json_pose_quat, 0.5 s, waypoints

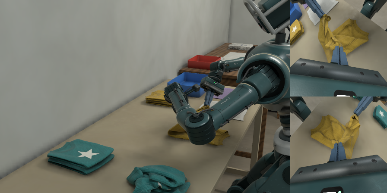R 330 -88 124, 1 71 -70, 72 48 49, 2. L 351 96 123, -12 -71 -70, -62 60 -50, 2. Base. Camera -110 1513 676, 41 -86 -30, -90 -43 0
{"right": {"position": [0.330, -0.088, 0.124], "rotation": [0.148, -0.363, -0.849, -0.355], "gripper": 0.002}, "left": {"position": [0.351, 0.096, 0.123], "rotation": [0.179, 0.283, -0.877, 0.345], "gripper": 0.002}, "base": [0.000, 0.000, 0.000]}

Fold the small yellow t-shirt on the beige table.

{"right": {"position": [0.294, -0.084, 0.101], "rotation": [0.112, -0.241, -0.889, -0.372], "gripper": 0.001}, "left": {"position": [0.314, 0.099, 0.099], "rotation": [0.142, 0.157, -0.908, 0.361], "gripper": 0.000}}
